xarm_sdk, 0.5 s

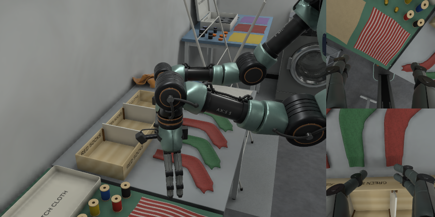R 574 -335 103, 0 0 -100, 46 89 0, 57, tips 0 -38 145, 12 36 147, -12 36 147. L 614 97 252, 0 0 -100, 0 -100 0, 126, tips 0 75 145, 12 -74 147, -12 -74 147. Base. Camera 708 719 800, -11 -86 -50, -99 13 -1
right.set_servo_cartesian([573.8, -334.5, 103.4, -179.9, -0.2, 152.5])
right.set_gripper_position(381)
right.move_thumb(0.0, -37.6, 145.4)
right.move_index(11.5, 36.0, 146.6)
right.move_middle(-11.5, 36.2, 146.5)
left.set_servo_cartesian([614.1, 96.9, 252.3, -179.9, 0.1, 0.0])
left.set_gripper_position(850)
left.move_thumb(0.0, 75.1, 145.4)
left.move_index(11.5, -74.1, 146.5)
left.move_middle(-11.5, -74.1, 146.5)
base.move(0.0, 0.0, 0.0)

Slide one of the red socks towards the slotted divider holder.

right.set_servo_cartesian([585.9, -301.5, 72.5, -179.9, -0.2, 152.0])
right.set_gripper_position(440)
right.move_thumb(0.0, -41.4, 145.4)
right.move_index(11.5, 41.0, 146.6)
right.move_middle(-11.5, 40.2, 146.5)
left.set_servo_cartesian([613.7, 96.8, 252.3, -179.9, 0.1, 0.0])
base.move(-0.1, 0.0, 0.0)
